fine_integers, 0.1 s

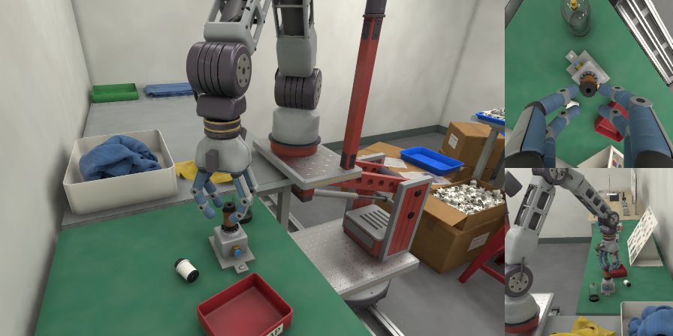R 659 347 119, 0 0 -100, -74 67 0, 28, tips 19 -22 146, 18 22 147, -18 22 146, -18 -21 146. Camera 798 779 433, -36 -81 -45, -92 40 1
65869,34681,11867,12675,-28707,-25,2770,1871,-2177,14624,1842,2193,14678,-1842,2189,14638,-1842,-2130,14642

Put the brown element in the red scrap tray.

66381,33978,11861,5622,-30863,60,2795,1872,-2234,14655,1842,2232,14644,-1842,2177,14638,-1842,-2147,14628
